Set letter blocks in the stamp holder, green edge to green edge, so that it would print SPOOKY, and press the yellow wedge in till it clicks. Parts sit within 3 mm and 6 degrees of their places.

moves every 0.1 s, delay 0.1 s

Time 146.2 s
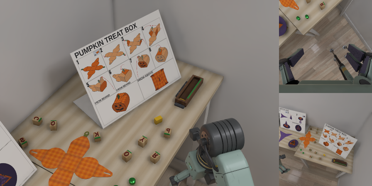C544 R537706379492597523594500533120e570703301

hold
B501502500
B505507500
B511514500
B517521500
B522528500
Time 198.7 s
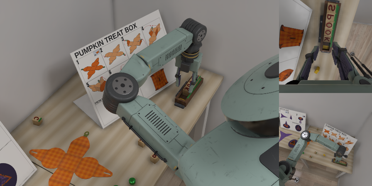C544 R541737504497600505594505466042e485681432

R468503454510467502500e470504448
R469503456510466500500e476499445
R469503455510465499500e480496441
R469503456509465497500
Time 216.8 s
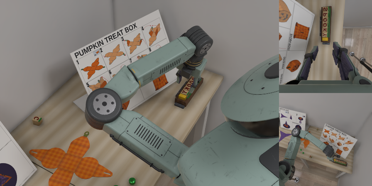C544 R542721490496594533586519453045e476679416

R501489488505500500500
R500496496
hold
hold
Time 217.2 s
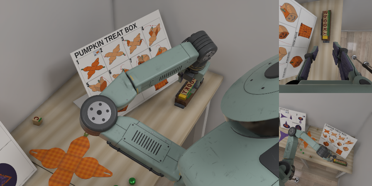C544 R542717486496592539586523455045e474677408

hold
hold
hold
hold
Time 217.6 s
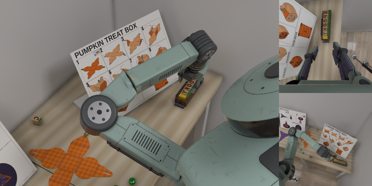C544 R542717486496592539586523455045e474677408

hold
hold
hold
hold
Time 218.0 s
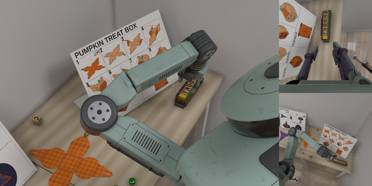C544 R542717486496592539586523455045e474677408

done
